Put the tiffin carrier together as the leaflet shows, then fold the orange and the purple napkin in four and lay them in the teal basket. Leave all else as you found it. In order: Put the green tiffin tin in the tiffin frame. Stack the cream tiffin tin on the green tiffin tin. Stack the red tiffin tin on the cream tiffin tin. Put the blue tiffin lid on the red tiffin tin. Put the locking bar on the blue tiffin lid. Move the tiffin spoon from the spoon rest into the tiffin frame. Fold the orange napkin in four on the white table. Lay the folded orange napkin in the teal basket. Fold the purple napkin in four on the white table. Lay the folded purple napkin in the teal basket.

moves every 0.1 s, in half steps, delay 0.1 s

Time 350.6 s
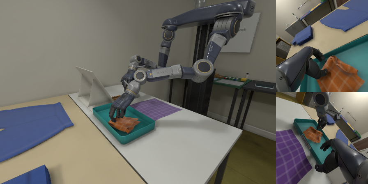C518 R486562460497600492460491409059t515510624i523584625m506584625r490540566l478539559e550541537 L474579396488599506569504572034t515478624i524429625m507428625r490460566l479461559e578520407

L502522498
L502526500500498500500
L502526500
L502524500
L502516502
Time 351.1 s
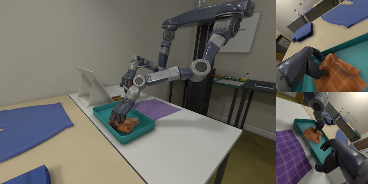C518 R486562460497600492460491409059t515510624i523584625m506584625r490540566l478539559e550541537 L474586395488599506566503575034t515478624i524429625m507428625r490460566l479461559e576520410

L502510502
hold
hold
hold
Lt500495500i500505500m500505500
hold
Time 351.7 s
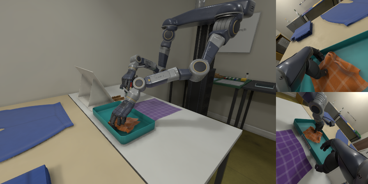C518 R486562460497600492460491409059t515510624i523584625m506584625r490540566l478539559e550541537 L474589395488599506566504575034t515477624i524429625m507429625r490460566l479461559e575520411

Lt500495500i500505500m500505500
Lt500496500i500505500m500505500
Lt500496500i500505500m500505500
Lt500496500i500505500m500505500
Lt500496500i500505500m500506500
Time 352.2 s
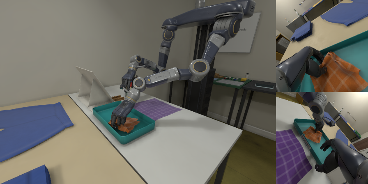C518 R486562460497600492460491409059t515510624i523584625m506584625r490540566l478539559e550541537 L474589395488599506566504575017t515470624i524438625m506437626r490460566l479461559e575520411

Lt500496500i500505500m500506500
Lt500496500i500505500m500506500
Lt500495500i500506500m500506500
Lt500495500i500506500m500506500
Lt500495500i499506500m500506500
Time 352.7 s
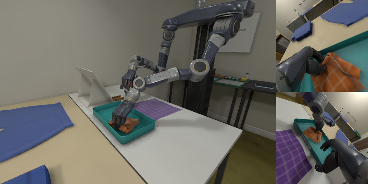C518 R486562460497600492460491409059t515510624i523584625m506584625r490540566l478539559e550541537 L474589395488599506566504575003t515464625i524446626m507446626r490460566l479461559e575520411

Lt500494500i499507499m500507499
Lt499492499
Lt500487496i498507498m499508496r500500499
Lt502468486i495514494m497516490r500500497l500499498
Lt505454474i492521489m496523484l501500497
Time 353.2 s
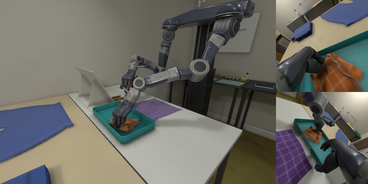C518 R486562460497600492460491409059t515510624i523584625m506584625r490540566l478539559e550541537 L474589395488599506566504575000t516464626i524450626m507449627r490460566l479461559e575520411

Lt507451470i493525486m496525483r500500497l501500497
Lr500500497l501500498
Li492525487r500500497l500500498
Li491524488r500500497l500500498
Lr500500497l500500498
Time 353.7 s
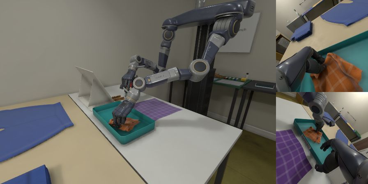C518 R486562460497600492460491409059t515510624i523584625m506584625r490540566l478539559e550541537 L474589395487599506566504575000t516463626i524450626m506450627r490460561l479461555e575520411

Ll500499498
Li491524487r500499498l500499498
L504494501
L504486501r500499498l500499499
L507476505r499499499l500499499
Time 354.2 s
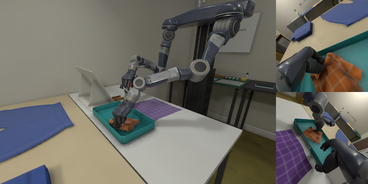C518 R486562460497600492460491409059t515510624i523584625m506584625r490540566l478539559e550541537 L474588395487599506566504575000t516463626i525451625m506450627r490459558l479460552e576520410

L509468507
L511466506r500499499l500499499
L509466507r500498499e508498487
L507472505
L505482503
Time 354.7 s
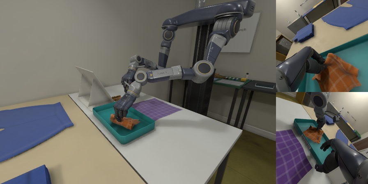C518 R487562460497600492460491409059t515510624i523584625m506584625r490540566l478539559e550541537 L476580397487599506566504575000t516463626i525451625m506450627r490457556l478458551e579521408

L505492503
hold
hold
L502498500
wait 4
L507490503
L511482506500502500500
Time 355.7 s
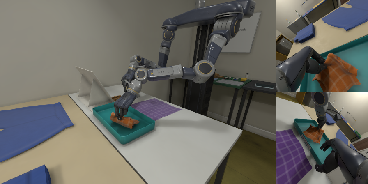C518 R486562460497600492460491409059t515510624i523584625m506584625r490540566l478539559e550541537 L476578397488599506566504575000t516463626i525451625m506450627r490457556l478458551e580521407

L518472512500504500500
L523462517500506500500
L525456521500506500500
L527452520502506500500
L533454519502510498500
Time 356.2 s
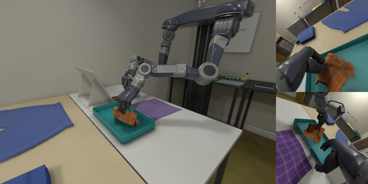C518 R486562460497600492460491409059t515510624i523584625m506584625r490540566l478539559e550541537 L481570401487599507569504573000t516463626i525451625m506450627r490457556l478458551e585524406

L537458517500514498500
L541462516499518496500
L544468514499522494500e530504484
L546472514499524494500
L546480514499522494500
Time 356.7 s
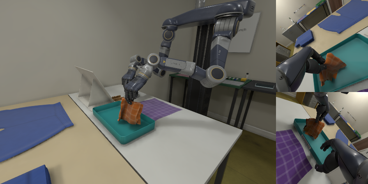C518 R486562460497600492460491409059t515510624i523584625m506584625r490540566l478539559e550541537 L491559405491599508579502562000t516463626i525451625m506450627r490457556l478458551e593527403

L542490512499518496500
L536496509500514498500
L527502508500510498500
L519502505500506498500
hold
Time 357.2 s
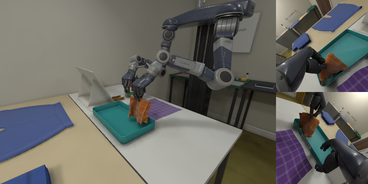C518 R487562460497600492460491409059t515510624i523584625m506584625r490540566l478539559e550541537 L501557408495600508587500549000t516463626i525451625m506450627r490457556l478458551e601530403

hold
hold
hold
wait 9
L509492507498504498500
L516484512493510497500
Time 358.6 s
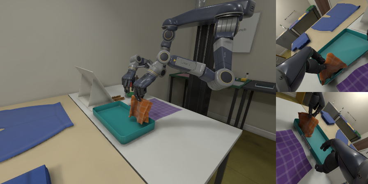C518 R486562460497600492460491409059t515510624i523584625m506584625r490540566l478539559e550541537 L502557408496600508588500548000t516463626i525451625m506450627r490457556l478458551e602530403

L525472521492518497500
L535466529489524495500
L544474538487528496500e517500493
L548488542487528496500
L546504538489524495500
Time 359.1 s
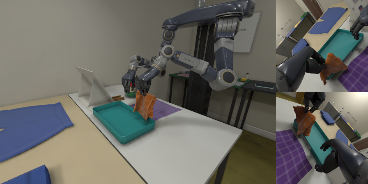C518 R486562460497600492460491409059t515510624i523584625m506584625r490540566l478539559e550541537 L510550414499600499595501531000t516463626i525451625m506450627r490457556l478458551e605530402

L535514529491520495500
L511524508492514497500
L486530490494508499500
L466536475
L455538466
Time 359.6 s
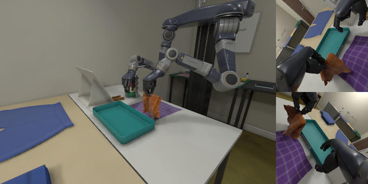C518 R487562460497600492460491409059t515510624i523584625m506584625r490540566l478539559e550541537 L515555418501600490599500515000t516463626i525451625m506450627r490457556l478458551e610533405

L452538460500500500500
L454538462498500500500e473480478
L454536462
L456536464
L456536464
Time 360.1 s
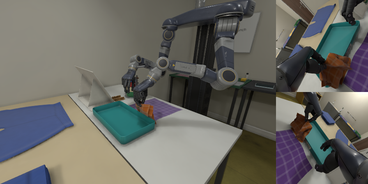C518 R486562460497600492460491409059t515510624i523584625m506584625r490540566l478539559e550541537 L502566408502599490599499515000t516463626i525451625m506450627r490457556l478458551e602528400

L459536466502500502500
L500498502500500500500
hold
hold
hold
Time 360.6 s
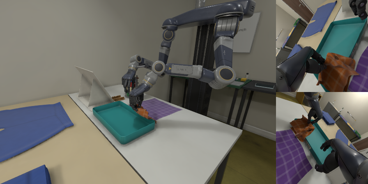C518 R487562460497600492460491409059t515510624i523584625m506584625r490540566l478539559e550541537 L498569405503599490599499515000t516463626i525451625m506450627r490457556l478458551e599527399

hold
L500500498
L495502495
L486506490500500502500
L482510484502500502500
